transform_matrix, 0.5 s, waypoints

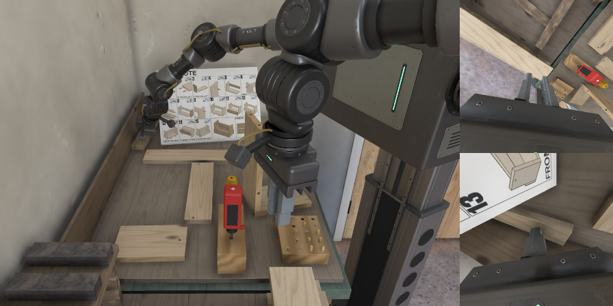R 486 -768 55, 19 -54 -82, 25 83 -50, 0. L 477 185 368, 0 -1 -100, -10 -100 1, 20. Base. Camera 747 551 741, -39 -77 -51, -90 44 1
right matrix: -0.951 0.245 0.189 0.486 0.107 0.832 -0.545 -0.768 -0.291 -0.498 -0.817 0.055; gripper: 0.000
left matrix: 0.995 -0.095 0.000 0.477 -0.095 -0.995 -0.006 0.185 0.000 0.006 -1.000 0.368; gripper: 0.020
base: 0.000 0.000 0.000

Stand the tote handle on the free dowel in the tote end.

right matrix: -0.953 0.239 0.183 0.516 0.107 0.838 -0.536 -0.714 -0.282 -0.491 -0.824 0.044
left matrix: 0.995 -0.095 -0.003 0.479 -0.095 -0.995 -0.003 0.182 -0.002 0.004 -1.000 0.368
base: 0.000 0.000 -0.001
